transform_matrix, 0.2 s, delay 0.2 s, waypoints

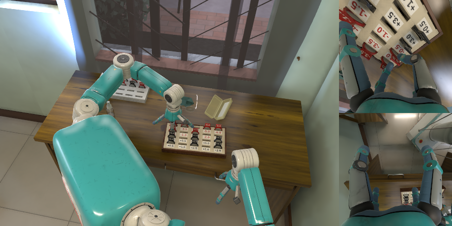R 397 -277 181, 0 0 -100, 0 100 0, 126, tips 0 -73 123, 72 0 123, 0 72 123, -72 0 123. L 425 182 68, -1 0 -100, -62 -78 0, 16, tips 0 15 123, 94 0 110, 0 -15 123, -91 0 113. Base. Camera -80 -592 1197, 35 56 -75, 85 -53 0
right matrix: -1.000 0.000 -0.002 0.397 0.000 1.000 0.000 -0.277 0.002 0.000 -1.000 0.181; gripper: 0.126; thumb: 0.000 -0.073 0.123; index: 0.072 0.000 0.123; middle: 0.000 0.072 0.123; ring: -0.072 0.000 0.123
left matrix: 0.781 -0.624 -0.010 0.425 -0.624 -0.781 0.003 0.182 -0.010 0.004 -1.000 0.068; gripper: 0.016; thumb: 0.000 0.015 0.123; index: 0.094 0.000 0.110; middle: 0.000 -0.015 0.123; ring: -0.091 0.000 0.113
base: 0.000 0.000 0.000

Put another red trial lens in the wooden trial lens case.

right matrix: -1.000 0.000 0.000 0.397 0.000 1.000 0.000 -0.278 0.000 0.000 -1.000 0.181
left matrix: 0.776 -0.631 -0.009 0.421 -0.631 -0.776 0.003 0.204 -0.009 0.003 -1.000 0.098; gripper: 0.017; thumb: 0.000 0.014 0.123; index: 0.095 0.000 0.109; middle: 0.000 -0.016 0.123; ring: -0.097 0.000 0.108
